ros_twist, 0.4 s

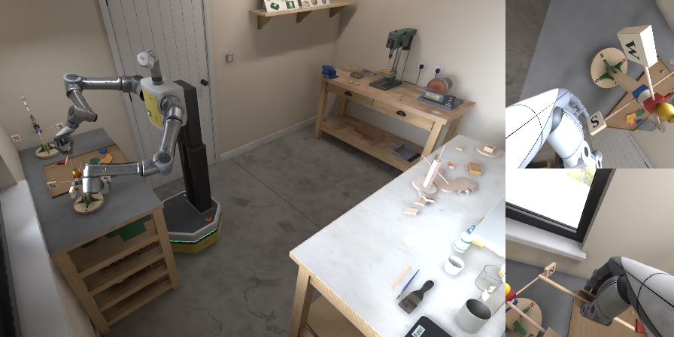R 665 8 1147, 6 17 -98, 94 -35 0, 17, tips 16 35 134, 25 68 135, 7 68 135, -11 47 60. L 580 276 1077, -46 -89 2, 2 1 100, 42, tips 13 -11 130, 16 -91 131, 7 -47 80, -11 -43 71. Base. Camera 796 1778 2081, -53 -61 -59, -76 65 0

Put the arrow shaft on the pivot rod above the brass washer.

right_twist: {linear: {x: 0.022, y: 0.215, z: 0.146}, angular: {x: -0.03, y: -0.01, z: -0.18}}
right_gripper: {position: 0.002}
right_thumb: {thumb_x: 0.000, thumb_y: 0.000, thumb_z: 0.000}
right_index: {index_x: 0.000, index_y: 0.000, index_z: 0.000}
right_middle: {middle_x: 0.000, middle_y: 0.000, middle_z: 0.000}
right_ring: {ring_x: 0.000, ring_y: 0.000, ring_z: 0.000}
left_twist: {linear: {x: 0.000, y: 0.000, z: 0.000}, angular: {x: 0.00, y: 0.00, z: 0.00}}
left_gripper: {position: 0.042}
left_thumb: {thumb_x: 0.000, thumb_y: 0.000, thumb_z: 0.000}
left_index: {index_x: 0.000, index_y: 0.000, index_z: 0.000}
left_middle: {middle_x: 0.000, middle_y: 0.000, middle_z: 0.000}
left_ring: {ring_x: 0.000, ring_y: 0.000, ring_z: 0.000}
cmd_vel: {linear: {x: 0.000, y: 0.000}, angular: {z: 0.000}}
